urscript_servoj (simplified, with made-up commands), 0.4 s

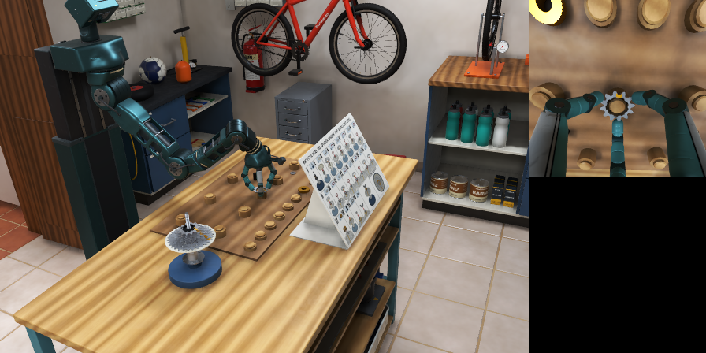R joints -14 38 91 32 -101 140, 556 180 42, 1 0 -100, -37 -93 0, 48, tips 0 -33 152, 28 16 152, -27 16 152. Torso joints 590. Base. Camera 1486 -1037 849, -53 72 -45, 82 57 -7
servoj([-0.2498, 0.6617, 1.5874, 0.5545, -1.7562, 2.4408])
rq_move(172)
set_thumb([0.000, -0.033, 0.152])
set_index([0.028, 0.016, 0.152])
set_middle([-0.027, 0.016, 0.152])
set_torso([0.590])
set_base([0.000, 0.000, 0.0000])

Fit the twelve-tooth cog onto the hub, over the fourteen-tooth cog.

servoj([-0.2301, 0.7115, 1.4856, 0.6831, -1.8589, 2.2160])
rq_move(198)
set_thumb([0.000, -0.031, 0.152])
set_index([0.025, 0.015, 0.151])
set_middle([-0.024, 0.014, 0.151])
